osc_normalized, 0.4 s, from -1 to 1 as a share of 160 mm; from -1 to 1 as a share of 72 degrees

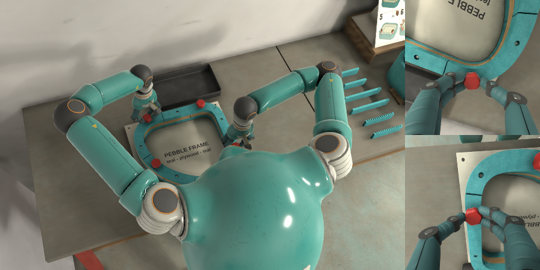R 281 -100 101, 1 0 -100, 1 100 0, 22, tips 0 -20 145, 12 19 146, -12 20 146. L 492 165 103, 1 0 -100, -35 94 0, 22, tips 0 21 145, 12 -19 146, -12 -19 147. Base. Camera -313 289 1325, 47 -20 -86, -33 -94 4

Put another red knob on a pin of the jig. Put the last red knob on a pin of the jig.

[0.002, -0.002, -0.003, 0.001, 0.000, -0.006, 0.89, 0.000, 0.000, 0.000, 0.000, 0.000, 0.000, 0.000, 0.000, 0.000, -0.001, -0.001, -0.015, 0.000, 0.000, -0.003, 0.89, 0.000, -0.041, -0.024, 0.000, 0.031, -0.018, 0.000, 0.028, -0.016, 0.000, 0.000, 0.000]
